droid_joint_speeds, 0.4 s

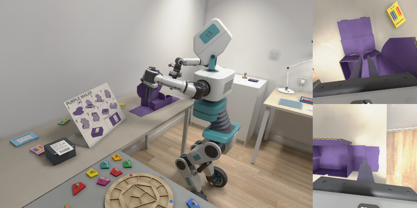R joints 101 42 -93 102 -84 81 -109, 495 -146 105, 15 15 -98, -17 -97 -17, 0. L joints 108 36 -108 95 -82 76 -37, 519 165 75, 14 -2 -99, 99 -8 14, 19. Torso joints 250. Base. Camera -493 1387 734, 55 -73 -40, -79 -62 4

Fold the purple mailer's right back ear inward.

[-0.10, 0.13, -0.23, -0.20, -0.03, 0.18, -0.63, 1.00, 0.00, 0.00, 0.00, 0.00, 0.00, 0.00, 0.00, 0.85, 0.001, 0.000, 0.000, 0.000]
